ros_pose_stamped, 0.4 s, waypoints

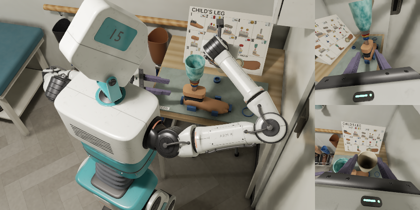R 501 -228 393, 72 12 -68, 16 -99 0, 77. L 401 -13 159, 52 -77 -37, -83 -56 0, 56. Base. Camera -400 -527 1285, 49 35 -80, 51 -86 -7
right_pose: {position: {x: 0.5014, y: -0.2278, z: 0.3932}, orientation: {x: -0.914, y: -0.076, z: -0.396, w: 0.030}}
right_gripper: {position: 0.0768}
left_pose: {position: {x: 0.4008, y: -0.0130, z: 0.1586}, orientation: {x: 0.731, y: -0.389, z: 0.494, w: 0.265}}
left_gripper: {position: 0.0564}
base: {forward: 0.0000, left: 0.0000, turn_left: 0.000}

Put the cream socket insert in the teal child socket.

right_pose: {position: {x: 0.4832, y: -0.1573, z: 0.4532}, orientation: {x: -0.909, y: -0.127, z: -0.393, w: 0.056}}
right_gripper: {position: 0.0732}
left_pose: {position: {x: 0.4008, y: -0.0126, z: 0.1582}, orientation: {x: 0.734, y: -0.385, z: 0.496, w: 0.260}}
base: {forward: 0.0000, left: 0.0000, turn_left: -0.001}
